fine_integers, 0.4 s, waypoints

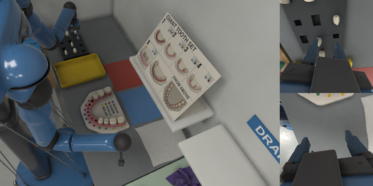R 340 -264 139, 2 36 -93, 100 -5 0, 94. L 337 618 106, 0 -1 -100, 97 -25 0, 42. Base. Camera 163 -695 1252, 30 50 -81, 92 -38 10
33960,-26356,13866,-20790,-19696,-3870,9400,33675,61757,10551,24790,19224,-49,4240,0,0,0

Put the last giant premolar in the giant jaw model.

33970,-26370,13855,-20789,-19695,-3864,9400,30467,72251,9791,21668,22742,-41,4240,6,13,0
